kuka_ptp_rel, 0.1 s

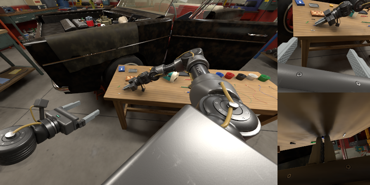R joints 84 59 -120 94 -3 7 -102, 618 -317 15, 55 59 -58, -73 68 0, 5. L joints 60 28 -50 137 -63 -31 -74, 443 -17 210, 37 -83 -41, -91 -42 4, 110. Torso joints 588. Camera 111 -51 563, 53 -43 -73, -64 -77 0

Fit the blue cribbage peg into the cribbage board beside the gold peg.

R: GRIP(0.0)
L: PTP_REL {A1 0.03, A2 -0.01, A3 -0.02, A4 0.04, A5 -0.02, A6 -0.02, A7 0.06}
